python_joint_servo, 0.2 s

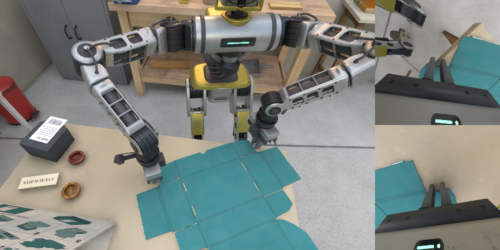R joints 102 57 -122 100 -87 67 -66, 438 -307 12, 0 0 -100, -96 -28 0, 14. L joints 106 22 -125 121 -92 58 22, 322 75 12, 0 0 -100, 96 29 0, 14. Torso joints 335. Base. Camera 785 -211 681, -65 4 -76, 6 100 -1
right.servo_j([1.773, 1.003, -2.133, 1.747, -1.527, 1.168, -1.154])
right.gripper.move(0.014)
left.servo_j([1.852, 0.385, -2.187, 2.118, -1.599, 1.005, 0.381])
left.gripper.move(0.014)
torso.move(0.335)
base.move(0.000, 0.000, 0.000)

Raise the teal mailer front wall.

right.servo_j([1.774, 0.997, -2.130, 1.770, -1.535, 1.169, -1.123])
left.servo_j([1.846, 0.376, -2.179, 2.102, -1.590, 1.005, 0.372])
